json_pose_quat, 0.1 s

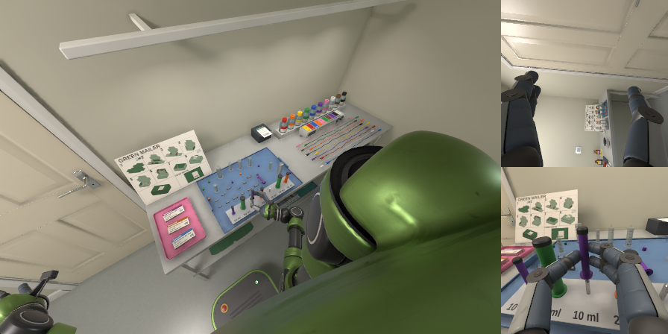R 448 -291 111, 99 16 -1, 16 -99 0, 7, tips 0 -12 144, 12 12 146, -12 12 146. L 467 483 388, 83 56 0, 0 0 -100, 126, tips 0 75 145, 12 -74 147, -12 -74 147. Base. Head -33 52. Camera 95 -41 899, 52 -34 -78, -55 -84 0
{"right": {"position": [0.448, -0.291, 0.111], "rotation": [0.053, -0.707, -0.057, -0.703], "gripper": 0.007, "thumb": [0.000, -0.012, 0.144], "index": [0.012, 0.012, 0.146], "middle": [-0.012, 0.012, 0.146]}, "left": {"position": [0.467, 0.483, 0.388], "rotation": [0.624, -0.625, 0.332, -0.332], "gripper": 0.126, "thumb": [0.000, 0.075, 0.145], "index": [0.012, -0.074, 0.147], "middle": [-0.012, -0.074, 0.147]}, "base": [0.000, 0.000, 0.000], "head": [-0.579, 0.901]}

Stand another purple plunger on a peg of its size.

{"right": {"position": [0.448, -0.290, 0.099], "rotation": [0.048, -0.711, -0.062, -0.699], "gripper": 0.000, "thumb": [0.000, 0.004, 0.137], "index": [0.012, -0.004, 0.139], "middle": [-0.012, -0.003, 0.140]}}
